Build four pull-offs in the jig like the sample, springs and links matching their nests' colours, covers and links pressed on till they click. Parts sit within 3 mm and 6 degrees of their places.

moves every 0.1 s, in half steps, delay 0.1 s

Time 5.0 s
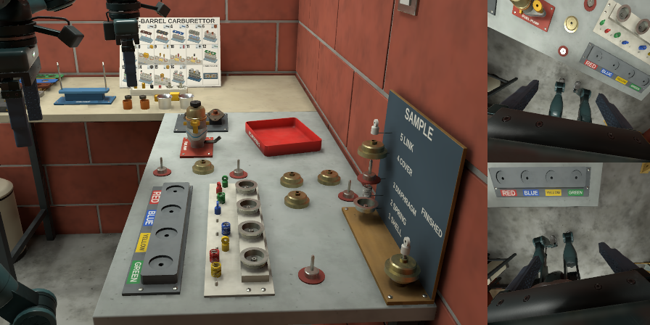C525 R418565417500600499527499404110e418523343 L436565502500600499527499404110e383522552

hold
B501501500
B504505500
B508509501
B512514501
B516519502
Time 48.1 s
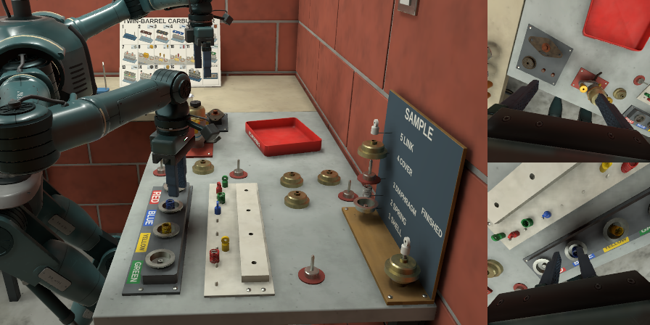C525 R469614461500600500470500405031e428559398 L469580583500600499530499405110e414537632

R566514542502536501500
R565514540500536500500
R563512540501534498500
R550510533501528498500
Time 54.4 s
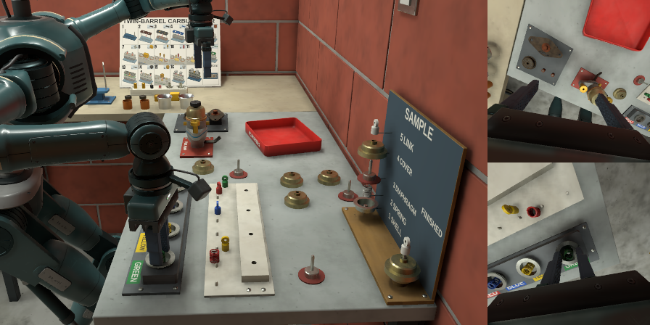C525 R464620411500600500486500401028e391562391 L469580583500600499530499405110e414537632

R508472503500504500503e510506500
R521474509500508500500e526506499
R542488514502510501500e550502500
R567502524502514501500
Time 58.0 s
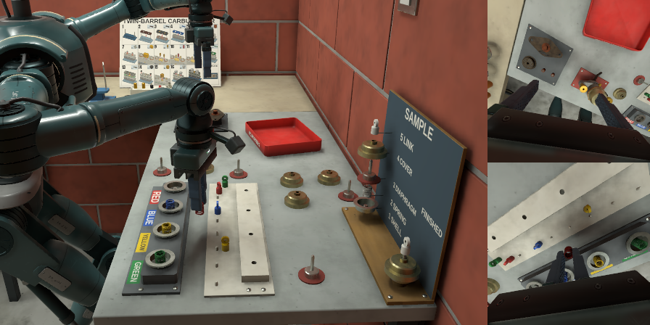C525 R476615450501600500479500402016e426560397 L469580583500600499530499405110e414537632

R467500603502490501500e567492534 Le500500500
R469500594500492500500
R474500581500494500500
R481500558
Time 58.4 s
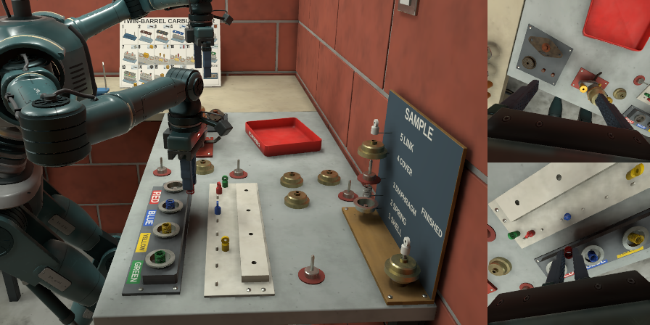C525 R470615471501600500485500401016e439558404 L469580584500600499530499405110e414537632

R488500536502498501500
R495500516
hold
R500500500
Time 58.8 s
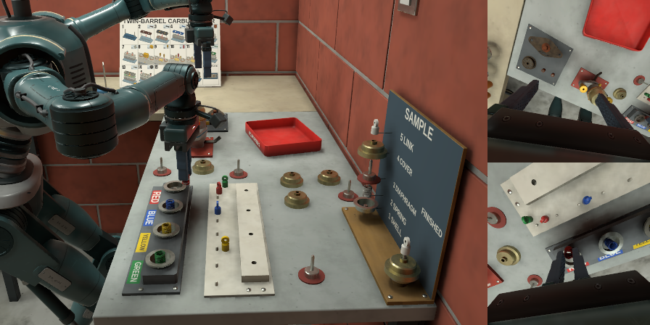C525 R468615478500600500486500401016e443558407 L469580583500600499530499405110e414537632

hold
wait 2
R489500502
R476502502
R470506503
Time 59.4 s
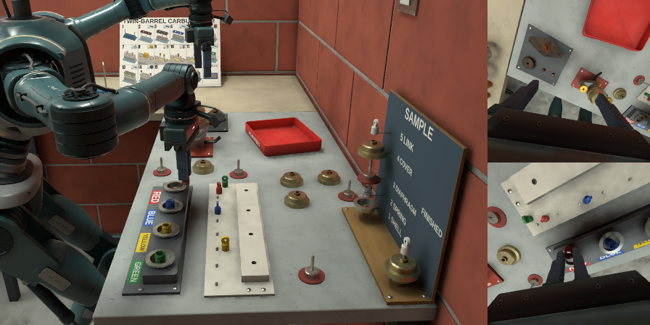C525 R466615478500600500486500401016e442558406 L469580583500600499530499405110e414537632

R475508503
R483512502
R490512500
R496514499
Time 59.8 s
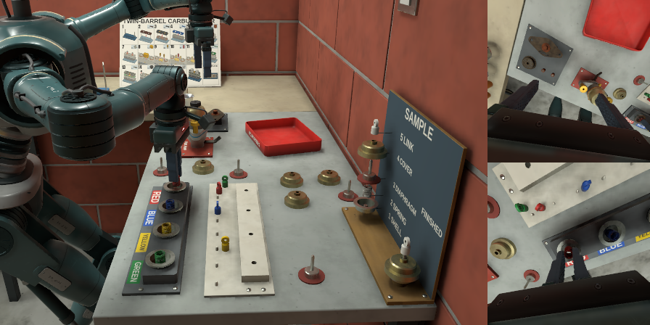C525 R462617478500600500486500401016e442559406 L469580584500600499530499405110e414537632

R499514502
R500512503
R500510500
hold
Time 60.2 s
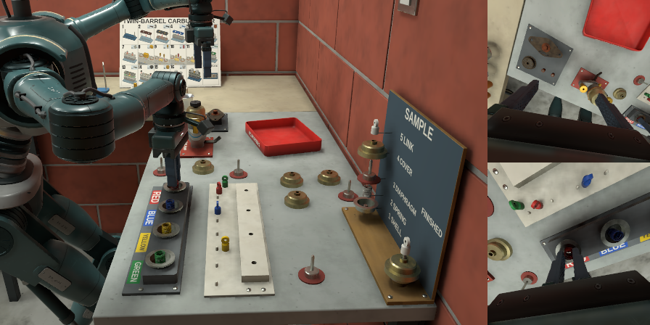C525 R461619479500600500486500401016e442560406 L469580584500600499530499405110e414537632

hold
hold
R500504500500500500512
hold
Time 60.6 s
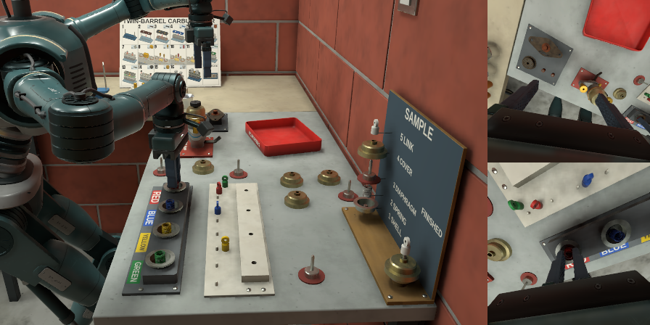C525 R461620479500600500486501401016e442560406 L469580584500600499530499405110e414537632

hold
hold
R500490500
R500476500
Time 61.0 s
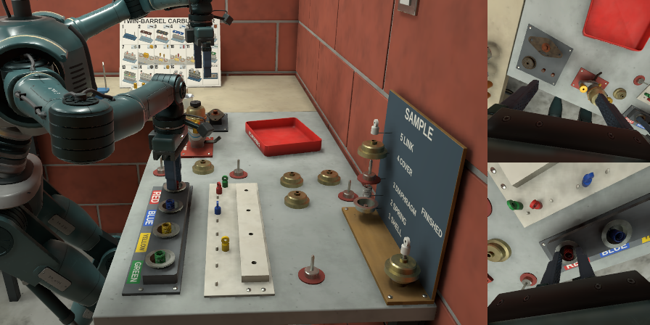C525 R461620479500600500486500401028e442560406 L469580583500600499530499405110e414537632

R497470508500500500511
R489474524
R481484548e545488539
R472494574e567486561
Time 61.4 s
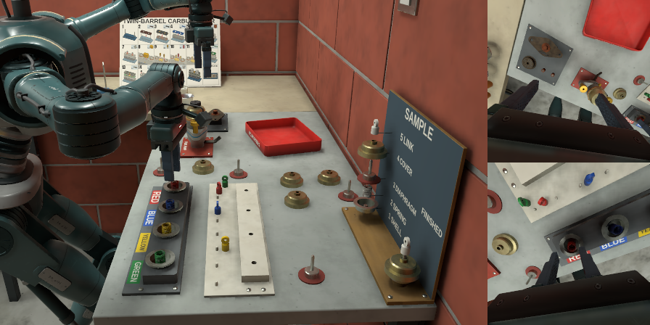C525 R459614484500600500486500401039e446558409 L469580583500600499530499405110e414537632

R465502592e580486583
R462506597499500502500e583494603
R463504595e573496608
R466504585
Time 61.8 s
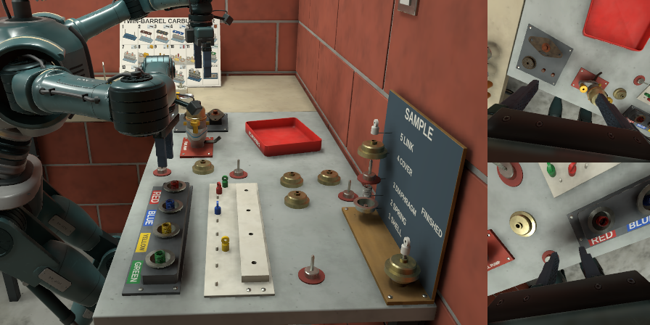C525 R452615503500600499486499401039e463556429 L469580583500600499530499405110e414537632

R473506565
R483502542
R490502523
R496500509
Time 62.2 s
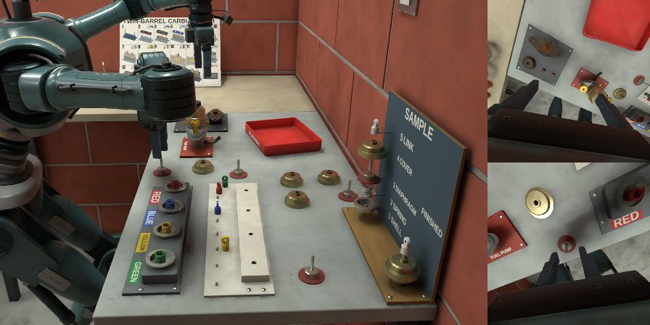C525 R448616513500600500486500401039e469556441 L469580583500600499530499405110e414537632

hold
hold
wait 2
R502514501
R503528500
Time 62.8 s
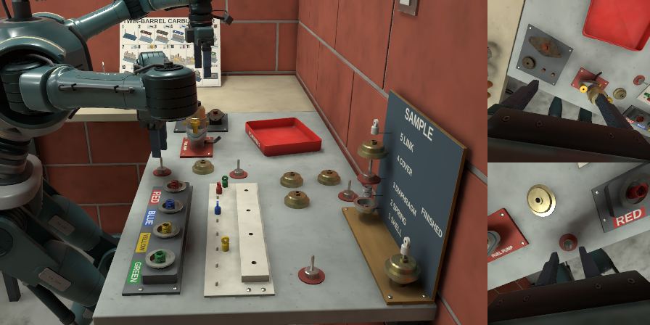C525 R448616513500600500486500401039e469557441 L469580583500600499530499405110e414537632

R503544500
R502552501
R500546500
R500530500500498500475
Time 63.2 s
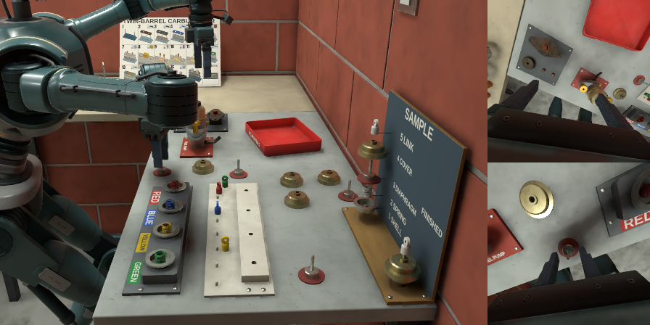C525 R448625513500600500486500401039e469562442 L469580583500600499530499405110e414537632

R502514501
R500506500
R500502500
hold
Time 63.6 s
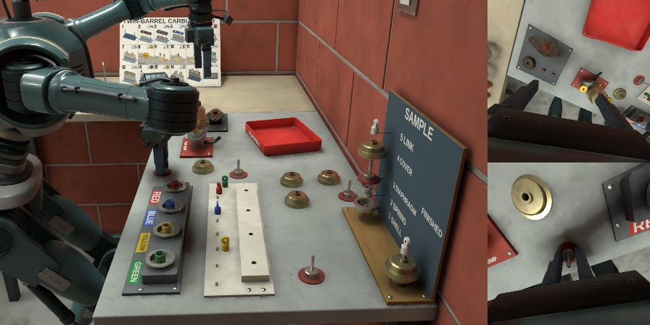C525 R449628513500600500487500401024e469563442 L469580583500600499530499405110e414537632

hold
R500484500
R501464496
R509444482
R521436463e479458449
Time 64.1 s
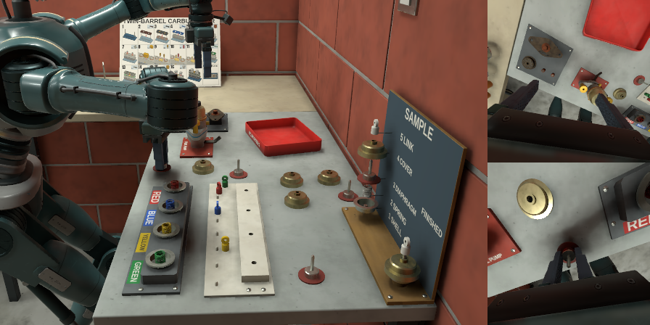C525 R449621512500600500487500401024e468560440 L469580584500600499530499405110e414537632

R537452438
R550476418
R558492404
R559498402
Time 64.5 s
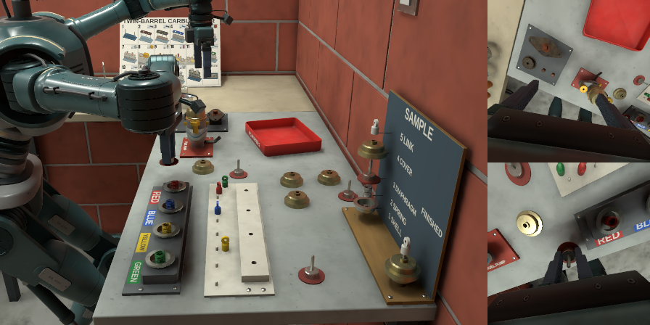C525 R459615496499600500487500401024e458557421 L469580583500600499530499405110e414537632

R553500410
R548500421500500497500
R535500441
R521500463
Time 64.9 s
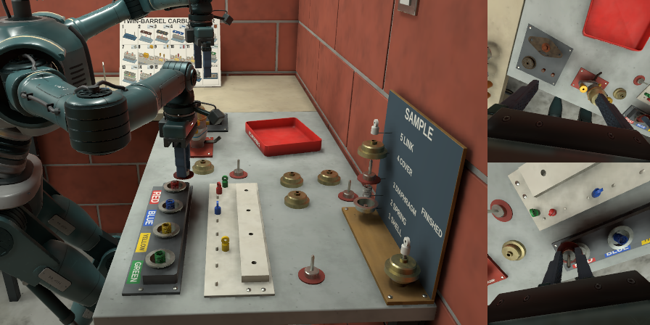C525 R468615480500600501487501401024e444558408 L469580583500600499530499405110e414537632

R509500484
R504500495
hold
hold
hold
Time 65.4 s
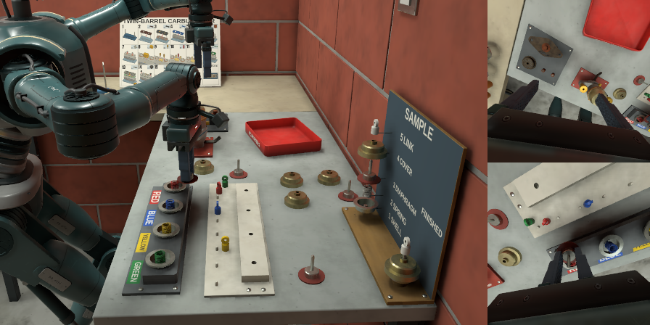C525 R469615477500600500487500401024e443558407 L469580583500600499530499405110e414537632

R486500502
R472502504
R465502503
R468502503
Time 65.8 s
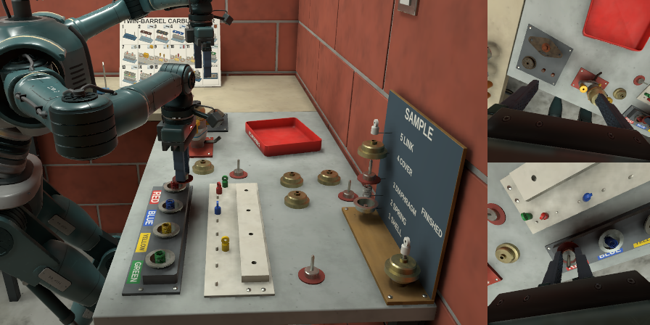C525 R465615478501600500487500401024e442559406 L469580583500600499530499405110e414537632

R480504503
R492506501
hold
hold
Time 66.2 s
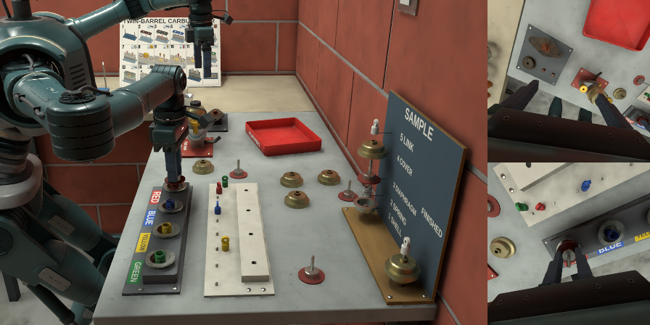C525 R462616478500600500487500401024e442559406 L469580583500600499530499405110e414537632

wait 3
R499502502
R499506502
R499510502
R500512500
R500514500
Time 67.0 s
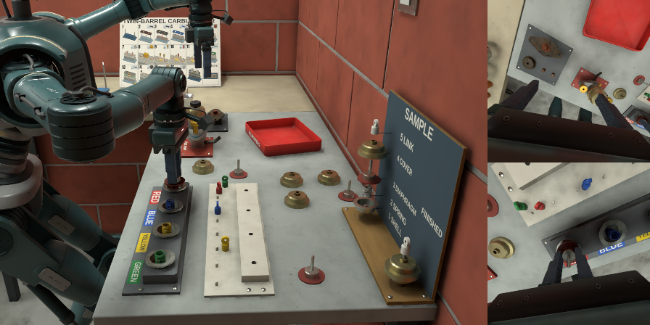C525 R462617479500600500487500401024e442559406 L469580583500600499530499405110e414537632

R500514500e502498504
Re502496501
hold
hold
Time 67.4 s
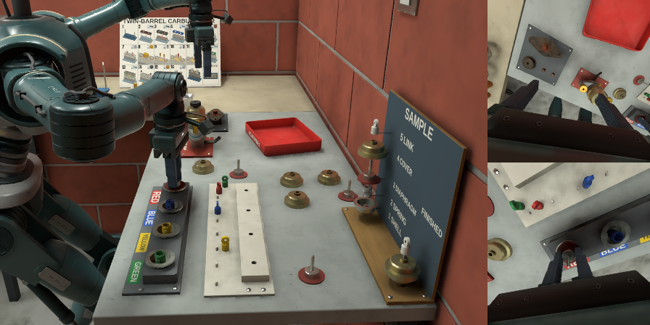C525 R462619479500600500487500401024e442559406 L469580583500600499530499405110e414537632

hold
R500502500500500500512
hold
hold
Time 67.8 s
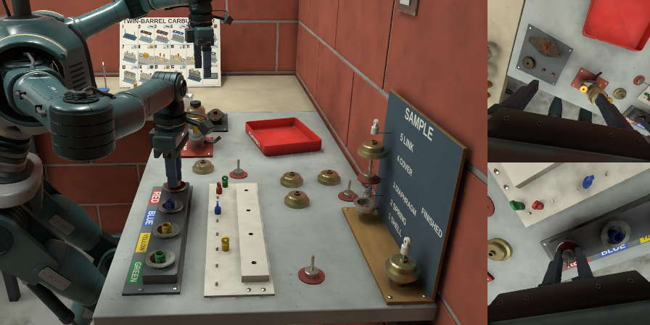C525 R462619479500600500487500401032e442559406 L469580583500600499530499405110e414537632

hold
R500496500
R500482500
R502466501
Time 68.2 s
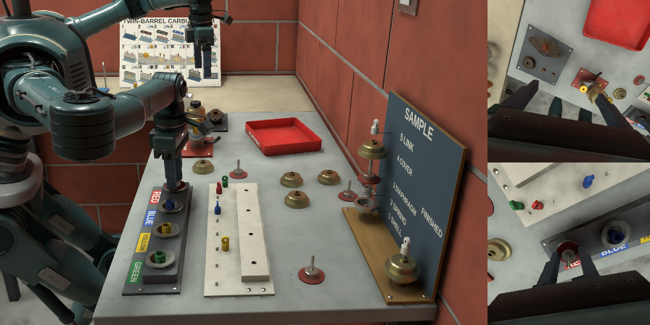C525 R462619479500600500487500401036e442559406 L469580583500600499530499405110e414537632

R510446510
R521436521500500500503
R544450541
R564474558e562480560
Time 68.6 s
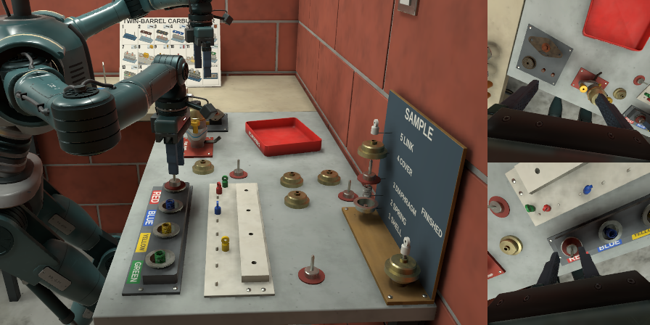C525 R465608482501600500487500401039e447556410 L469580583500600499530499405110e414537632

R577498571e568486572
R582510574e565492580
R579524575500500500500e558500576
R577532571
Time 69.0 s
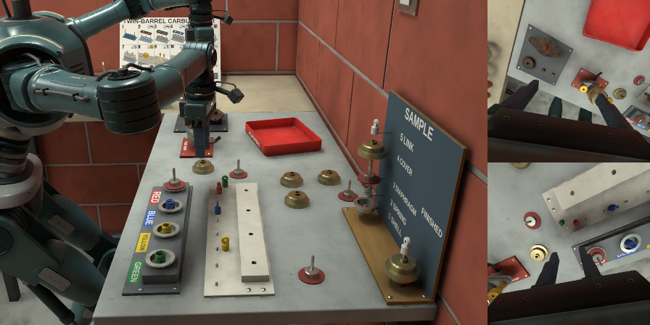C525 R481607496500600500487500401039e461554426 L469580583500600499530499405110e414537632

R569536565
R559536555
R543528540
R527518523
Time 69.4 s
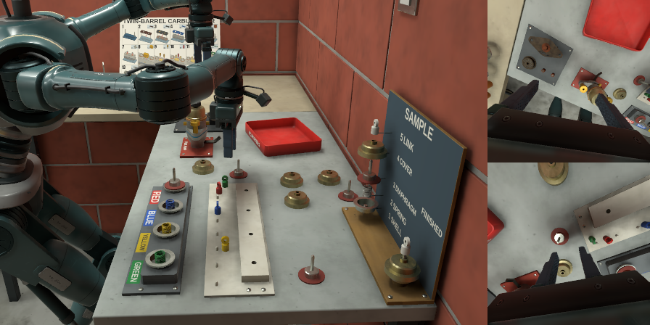C525 R494614508500600499487499401039e468556439 L469580584500600499530499405110e414537632

R513508510
hold
hold
hold
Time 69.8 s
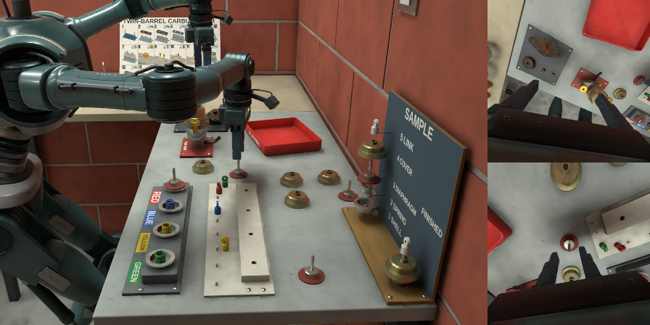C525 R497616510500600500487500401039e469557441 L469580583500600499530499405110e414537632

hold
R500514500502502501500
R501530498
R501546498
R501552498
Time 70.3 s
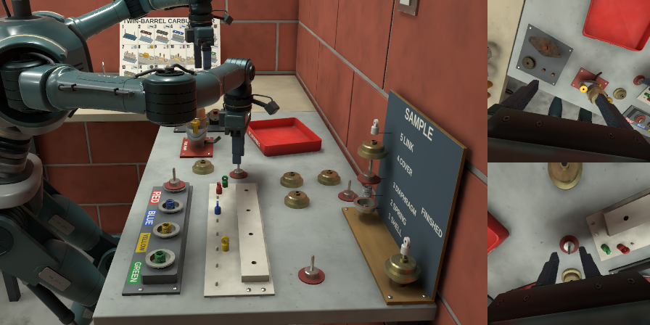C525 R497621510500600500486500401039e469559441 L469580583500600499530499405110e414537632

R500544500
R500530500500500500475
R500516500
R500508500
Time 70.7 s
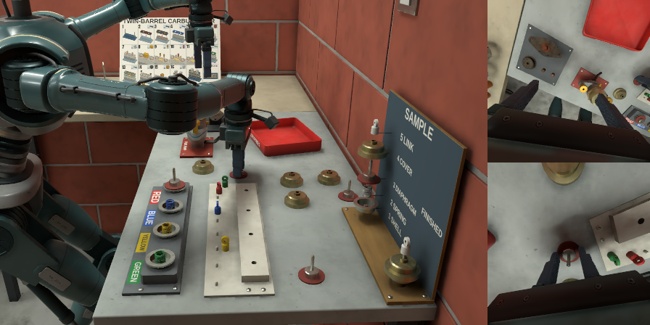C525 R497628510500600500486500401027e469562441 L469580583500600499530499405110e414537632

hold
hold
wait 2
R500486500
R500466497
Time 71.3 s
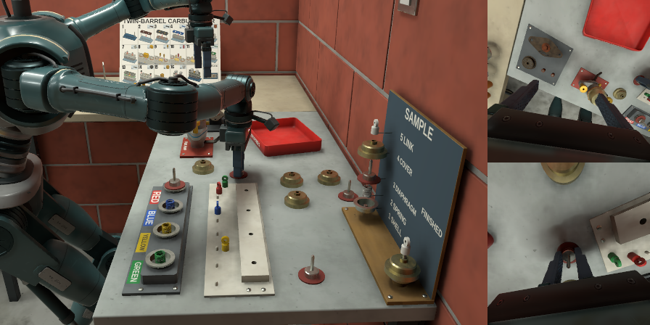C525 R497628510500600500486500401024e469562441 L469580583500600499530499405110e414537632

R492446484
R484438465
R472450441
R460472420e458480423
